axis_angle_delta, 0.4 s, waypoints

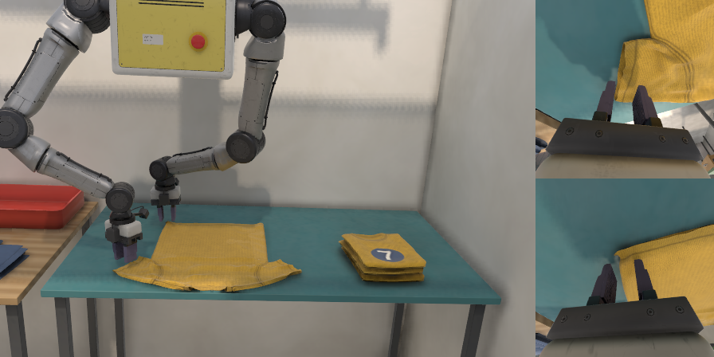R 249 68 41, 0 -6 -100, 1 -100 6, 31. L -61 139 41, -4 -5 -100, -56 -83 6, 30. Base. Camera -1334 -180 668, 96 -6 -29, -4 -100 5

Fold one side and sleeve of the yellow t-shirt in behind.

right position: 0.4 -0.1 -2.7; rotation: -1.00 -0.04 -0.08 0.4
left position: 0.2 -0.1 -2.7; rotation: -0.90 0.35 0.26 0.8
base: 0.0 0.0 0.0
